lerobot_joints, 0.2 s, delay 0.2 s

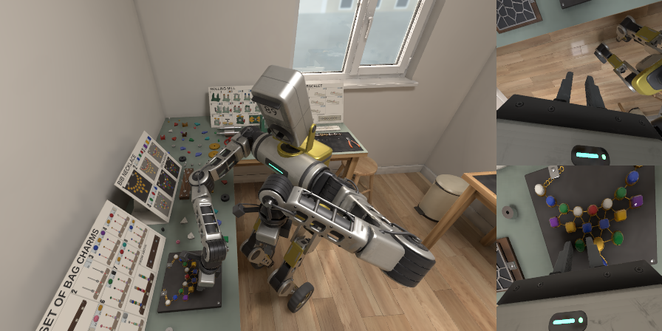R joints 77 -5 -91 66 -121 91 106, 506 49 45, 28 -19 -94, -57 -82 0, 26. L joints 123 55 -89 115 120 -106 4, 340 213 318, 0 -1 -100, -87 -49 1, 24. Torso joints 382. Base. Camera 601 447 877, -49 -61 -63, -78 63 -1
{"right_j1.pos": 77.1, "right_j2.pos": -4.9, "right_j3.pos": -90.6, "right_j4.pos": 65.7, "right_j5.pos": -120.9, "right_j6.pos": 90.6, "right_j7.pos": 106.5, "right_grip.pos": 24, "left_j1.pos": 122.6, "left_j2.pos": 54.8, "left_j3.pos": -89.2, "left_j4.pos": 115.0, "left_j5.pos": 119.8, "left_j6.pos": -105.9, "left_j7.pos": 4.0, "left_grip.pos": 22, "t1.pos": 381.8, "forward.pos": 0.0, "left.pos": 0.0, "turn_left.pos": 0.0}

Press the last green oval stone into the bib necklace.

{"right_j1.pos": 76.0, "right_j2.pos": -3.3, "right_j3.pos": -84.3, "right_j4.pos": 60.1, "right_j5.pos": -112.1, "right_j6.pos": 89.4, "right_j7.pos": 97.7, "right_grip.pos": 24, "left_j1.pos": 122.6, "left_j2.pos": 54.9, "left_j3.pos": -89.2, "left_j4.pos": 115.1, "left_j5.pos": 119.8, "left_j6.pos": -105.9, "left_j7.pos": 4.0, "left_grip.pos": 22, "t1.pos": 381.8, "forward.pos": -0.2, "left.pos": 0.0, "turn_left.pos": 0.0}
